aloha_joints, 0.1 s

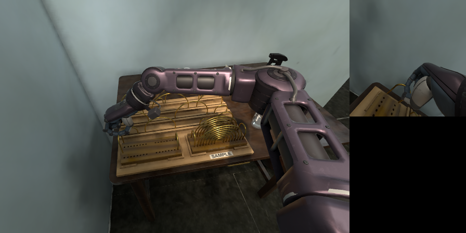R joints 91 27 -95 96 118 -45 -29, 451 85 863, -12 18 -98, 5 98 18, 0, tips 15 33 90, 16 44 91, 6 38 53, -8 35 47, -18 35 43. Torso joints 520. Base. Head -12 46. Camera 131 -17 1243, 68 -14 -72, -20 -98 0
[1.596, 0.466, -1.651, 1.672, 2.066, -0.782, -0.499, 0.00, 0.015, 0.033, 0.090, 0.016, 0.044, 0.091, 0.006, 0.038, 0.053, -0.008, 0.035, 0.047, -0.018, 0.035, 0.043, 0.520, 0.000, 0.000, 0.000, -0.203, 0.797]

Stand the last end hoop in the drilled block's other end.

[1.559, 0.453, -1.653, 1.657, 2.054, -0.776, -0.530, 0.00, 0.017, 0.044, 0.084, 0.018, 0.034, 0.085, 0.006, 0.038, 0.053, -0.008, 0.036, 0.046, -0.018, 0.034, 0.043, 0.520, 0.000, 0.000, 0.000, -0.201, 0.796]
